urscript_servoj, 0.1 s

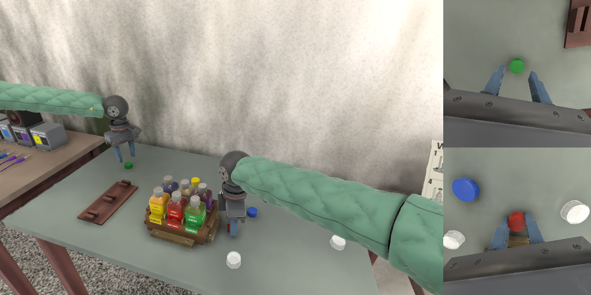R joints -47 115 43 128 99 -74 -56, 592 -355 19, 0 0 -100, -94 -34 0, 30. L joints 109 38 -109 103 -77 80 -50, 773 134 52, 0 0 -100, -93 36 0, 46. Torso joints 459. Camera 135 -451 556, 83 24 -50, 29 -96 2
servoj([-0.8176, 2.0003, 0.7480, 2.2292, 1.7303, -1.2998, -0.9788]) # right
rq_move(184) # right
servoj([1.9111, 0.6692, -1.9085, 1.8035, -1.3444, 1.3926, -0.8724]) # left
rq_move(148) # left
set_torso([0.459])

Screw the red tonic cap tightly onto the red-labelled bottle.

servoj([-0.7704, 2.0042, 0.7632, 2.2272, 1.7777, -1.3399, -1.0070]) # right
rq_move(197) # right
